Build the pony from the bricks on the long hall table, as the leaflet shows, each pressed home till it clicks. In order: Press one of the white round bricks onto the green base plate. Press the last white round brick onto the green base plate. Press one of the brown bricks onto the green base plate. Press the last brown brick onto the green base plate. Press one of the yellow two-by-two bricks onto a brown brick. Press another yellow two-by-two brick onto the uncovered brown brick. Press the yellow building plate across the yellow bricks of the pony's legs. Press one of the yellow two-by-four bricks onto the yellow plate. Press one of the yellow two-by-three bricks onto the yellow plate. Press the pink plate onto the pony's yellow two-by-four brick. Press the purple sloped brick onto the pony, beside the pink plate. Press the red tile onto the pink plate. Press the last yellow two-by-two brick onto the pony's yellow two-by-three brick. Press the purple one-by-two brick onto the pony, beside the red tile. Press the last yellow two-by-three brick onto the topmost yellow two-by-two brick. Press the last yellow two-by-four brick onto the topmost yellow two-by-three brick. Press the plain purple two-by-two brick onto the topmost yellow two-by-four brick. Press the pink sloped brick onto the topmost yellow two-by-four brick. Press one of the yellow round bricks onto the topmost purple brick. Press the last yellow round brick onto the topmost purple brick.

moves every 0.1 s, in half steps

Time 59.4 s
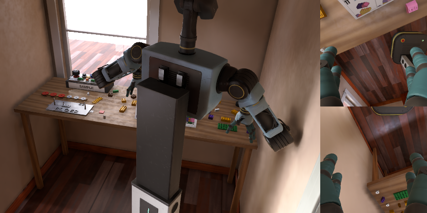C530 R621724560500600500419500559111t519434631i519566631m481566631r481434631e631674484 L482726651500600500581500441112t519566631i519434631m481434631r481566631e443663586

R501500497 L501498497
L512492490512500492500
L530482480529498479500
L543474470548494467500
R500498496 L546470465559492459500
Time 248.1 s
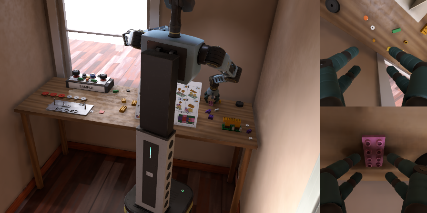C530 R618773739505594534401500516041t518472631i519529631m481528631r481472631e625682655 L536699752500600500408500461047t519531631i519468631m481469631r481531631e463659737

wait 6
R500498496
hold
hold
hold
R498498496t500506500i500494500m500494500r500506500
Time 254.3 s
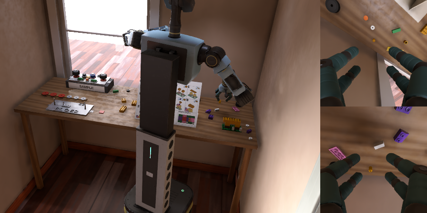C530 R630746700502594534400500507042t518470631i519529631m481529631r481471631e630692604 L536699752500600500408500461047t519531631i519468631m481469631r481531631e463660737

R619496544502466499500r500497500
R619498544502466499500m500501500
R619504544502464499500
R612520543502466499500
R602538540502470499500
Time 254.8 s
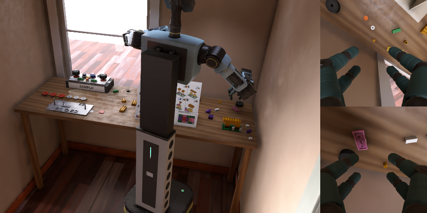C530 R654748709493594534401499483045t518469631i519531631m481531631r481469631e636688616 L537699752500600500408500461047t519531631i519468631m481469631r481531631e463660737

R577552529501476497500
R552556519501482497500
R527542509501488497500
R510524502
hold
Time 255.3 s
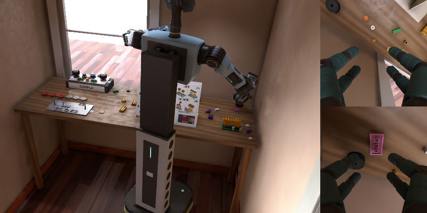C530 R663756713490594533404500472045t518469631i519531631m481531631r481469631e635688627 L537699752500600500408500461047t519531631i519468631m481469631r481531631e463660737

hold
hold
hold
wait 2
R496498500
hold
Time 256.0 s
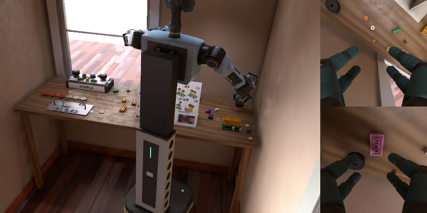C530 R663757713490594533404500472045t518469631i519531631m481531631r481469631e635688627 L537699752500600500408500461047t519531631i519468631m481469631r481531631e463660737

hold
hold
hold
R496520493521504506500t500501500i500499500m500499500r500501500
R492542488543510510500
R490560480561514515500
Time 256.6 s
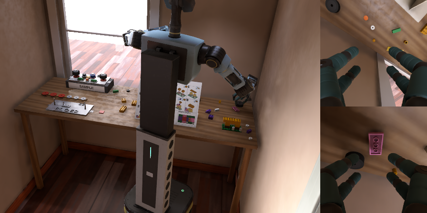C530 R662759713489590542403500474044t518470631i519530631m481531631r481469631e634690624 L537699752500600500408500461047t519531631i519468631m481469631r481531631e463660737

R494564478564516513500
R497560486546514509500
R498552496526508503500
R498540505512504501500
R497530508
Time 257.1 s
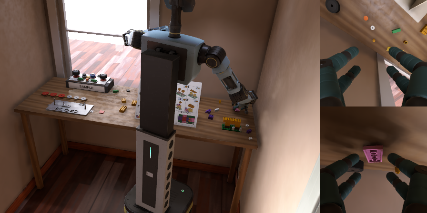C530 R662771712487573567402500481044t518470631i519530631m481530631r481470631e627697620 L537699752500600500408500461047t519531631i519468631m481469631r481531631e463660737

R496520506
R497512504
hold
hold
hold
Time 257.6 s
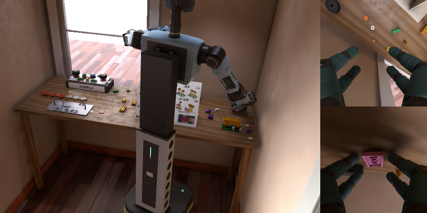C530 R661773713487573567402500481043t518470631i519530631m481530631r481470631e626697623 L536699752500600500408500461047t519531631i519468631m481469631r481531631e463660737

hold
hold
Rt500506500i500494500m500494500r500506500
Rt500506499i500492498m500491498r500509498
R499500498t500519494i500471490m500472490r500528490
R499500498t500529487i500456477m500457477r500543477
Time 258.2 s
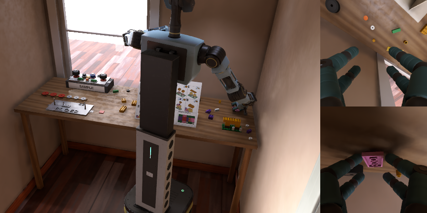C530 R661773713487573567402500481028t518478630i519522629m481520629r481480629e626697624 L536699752500600500408500461047t519531631i519468631m481469631r481531631e463660737

Rt500530485i500457474m500459474r500541474
Rt500526489i500463480m500480488r500521488
Rt501519494i500470487m500488495r500512495
Rt501513497i500478493m500496500r500504500
Ri500479492m500496499
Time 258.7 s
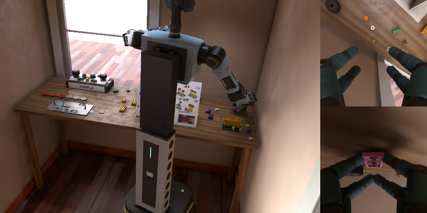C530 R661773713487573567402500481025t519479629i519521630m481506625r481494625e626697623 L536699752500600500408500461047t519531631i519468631m481469631r481531631e463660737

Rt500512497i500480493m500497499r500503499
Rt500511497i500481494m500498499r500502499
R497496499t500514496i500478491m500494497r500506497
R497490499t500516495i500475490m500492496r500508496
R497480499t500514495i500478491m500494497r500506497
R499468498t500508498i500486495m500502501r500498501
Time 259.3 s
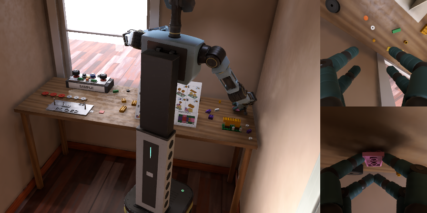C530 R661772713487573567402500481025t519479630i519521630m481506626r481494626e626697622 L537699752500600500408500461047t519531631i519468631m481469631r481531631e463660737

R497458499501508506500i500486496m500503501r500497501
R498448501500520518500i500487496
R497448504500534531500
R498454505499542543500t500508498
R495462504498548550500t500510497i501483494m500497499r500503499
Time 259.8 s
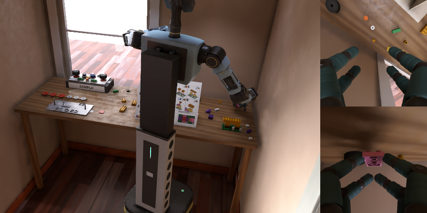C530 R661763713488572569401486497026t519479630i519521630m481509627r481491627e628696616 L537699752500600500408500461047t519531631i519468631m481469631r481531631e463660737

R495466504498552556500t500512496i501480492m500494497r500506497
R494472505499556558500t500515495i501477491m500491496r500509496
R493482504499558563500t500516494i501474489m500490495r500509495
R493490504499560567500t500518493i501472487m500489494r500511494
R492498502497562571500i501472487
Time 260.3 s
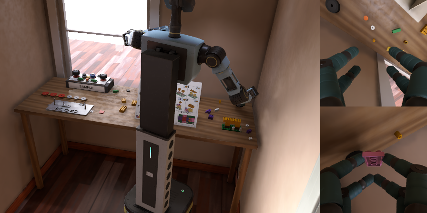C530 R660758715486567573421448533025t519479630i519521630m481506625r481494626e626697615 L537699752500600500408500461047t519531631i519468631m481469631r481531631e463660737

R490504503496562573500i501472488m500490495
R487508502497562575500t499517494i501472488r500510495
R485508501497562577500i501472488
R484510499496562580500i501473488
R482510500497560581500
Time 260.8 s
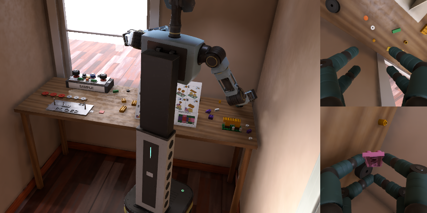C530 R658759715485561578479421558025t518479630i519521630m481506625r481494626e622700615 L537699752500600500408500461047t519531631i519468631m481469631r481531631e463660737

R479510499496560582500
R476510501496558582500t501516494i501473488m500491495r500509495
R476510501496556582500
R474508502495554580500t500516495i501474489m500492496
R471510501496550580500i501473488
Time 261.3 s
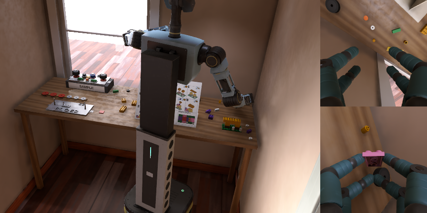C530 R654762716484554582548432554025t519479630i519521630m481506625r481494626e618702615 L537699752500600500408500461047t519531631i519468631m481469631r481531631e463660737

R471512501496548578500i501473488
R470516503497544575500i501474489
R472516502495542572500i501474489r500508496
R473516504495538567500t500515494i501475489m500493496
R473516504495534563500t500515495i501475490m500493497r500507497
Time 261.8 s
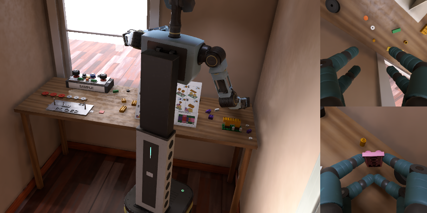C530 R649764717484549586587467536025t518479630i519521630m481506626r481494626e613705616 L536699752500600500408500461047t519531631i519468631m481469631r481531631e463660737

R475516503497532557500i501476490
R481518502498524546500i501475489
R489522501499514530500i501475489
R496520500t501512496i501479492m500497498r500504498
R497518499500502504500t501506499i501487496m500504502r500496502
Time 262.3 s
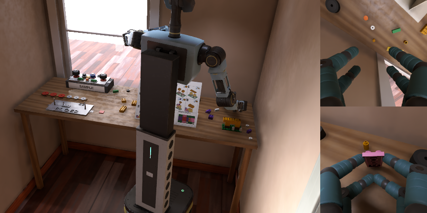C530 R645768718483545588598499519025t518479630i519521630m481506626r481494626e610706619 L536699752500600500408500461047t519531631i519468631m481469631r481531631e463660737

R497512499t500505499i501489497m500506502r500494502
Ri501489497
Ri501489497r500497501
Rt500507498i501488496m500501500r500499500
Rt500508498i501487496m500498500r500502500
Ri501486495r500502499
Ri501486495m500498499r500502499
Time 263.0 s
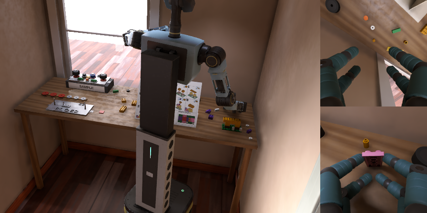C530 R645771718483545588598500519026t518478631i519521630m481510628r481490627e610706621 L536699752500600500408500461047t519531631i519468631m481469631r481531631e463660737

R500500496i501487496
R500502491i501487496
R502504486i501487496m500501500
R501504484i501487496
Ri501487496r500499501
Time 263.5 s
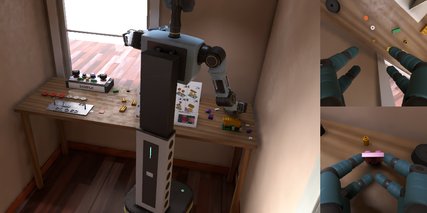C530 R645771716483545588598500519026t518478631i519521630m481510627r481491627e610706620 L536699752500600500408500461047t519531631i519468631m481469631r481531631e463660737

R501500493i501487496r500499500
Ri501487496
Ri501487496
Ri501487496r500501500
Ri501487496m500499500
Rt500504499i501493498
Rt501500500i500499500m500501500r500499500
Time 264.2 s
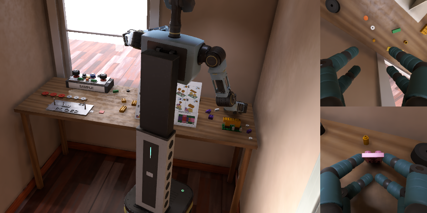C530 R645771716483545588598500519027t518478631i519521630m481510627r481491627e610706620 L536699752500600500408500461047t519531631i519468631m481469631r481531631e463660737

R499496498t500498500i500502500m500503500r500497500
Rt500496500i500504500m500505500r500495500
R499496498t500490500i500511500m500515502r500484502
R499496498t500489500i500511500m500517503r500482503
R499496498t500494500i500507500m500516503r500484503
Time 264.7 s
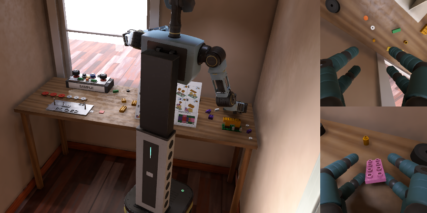C530 R645771715483545588598500519045t519469631i519530631m481521629r481479629e610706619 L536699752500600500408500461047t519531631i519468631m481469631r481531631e463660737

Rm500511502r500489502
hold
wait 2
Rr500499500
R499496498t500502500i500497500m500497500r500504500
Rt500507499i500490499m500489499r500511499
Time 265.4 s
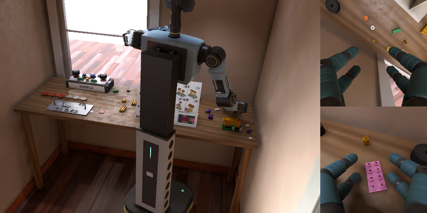C530 R645771715483545588598500519049t519467631i519532631m481532631r481468631e610706619 L536699752500600500408500461047t519531631i519468631m481469631r481531631e463660737

R499484498t500503500i500495500m500495500r500505500
R499462498t500500501i500501500m500502500r500498500
R492446488495488498500t500498501
R480446468487464495500
R470454448479442493500
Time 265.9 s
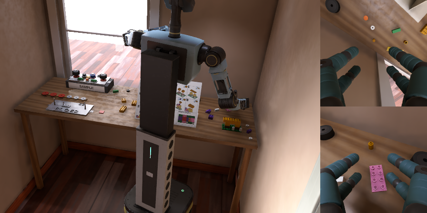C530 R644763713475549583596499529044t519469631i519530631m481530630r481470631e612705613 L536699752500600500408500461047t519531631i519468631m481469631r481531631e463660737

R466464439475428490500
R467470436473422486500
R468472440474420484500
R468474442475420481500
R468476444478420477500
